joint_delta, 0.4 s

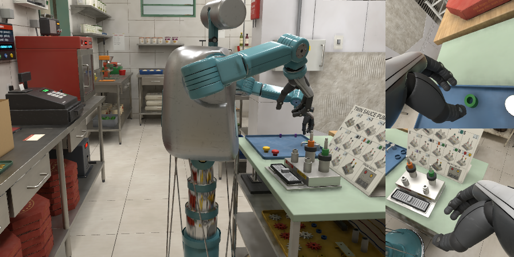R joints 96 107 -73 134 -63 77 -145, 258 -323 334, -35 43 -83, 94 13 -33, 40, tips 15 19 125, 21 74 125, 4 74 125. L joints 60 46 -66 67 33 -66 75, 590 441 72, 0 0 -100, -70 -71 0, 37, tips 15 -21 125, 24 -73 125, 7 -73 125. Torso joints 404. Base. Camera -54 -1414 529, 1 97 -23, 100 -1 0

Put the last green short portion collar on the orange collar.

R500500500499500500500499t500500500i500499500m500500499 L520430514421463398613501t500500500i500500500m500500500 B500500500
